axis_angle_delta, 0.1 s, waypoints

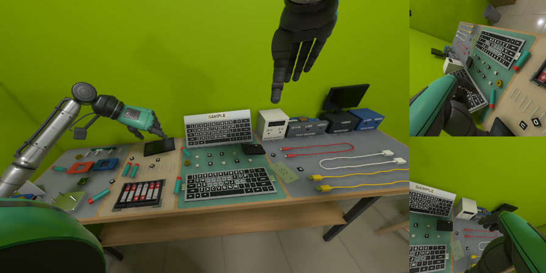R 494 51 338, 0 0 -100, 100 0 0, 96, tips 15 -12 123, 21 106 124, 4 106 125, -13 107 122, -28 104 102. L 443 419 145, 38 13 -92, -30 95 1, 54, tips 15 0 125, 16 -94 125, 6 -44 75, -10 -40 66, -21 -39 59. Base. Camera 167 42 448, 69 41 -60, 45 -89 -9

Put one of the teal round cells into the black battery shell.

right position: -0.1 0.0 0.1; rotation: 0.18 0.98 -0.01 0.1
left position: 0.8 -0.5 -1.0; rotation: 0.03 -0.34 -0.94 5.4; gripper: 5.4; thumb: 0.0 0.0 -0.1; index: 0.0 0.0 0.0; middle: 0.1 0.0 0.0; ring: 0.0 0.0 0.1; little: 0.0 0.0 0.0
base: 0.0 0.0 0.0
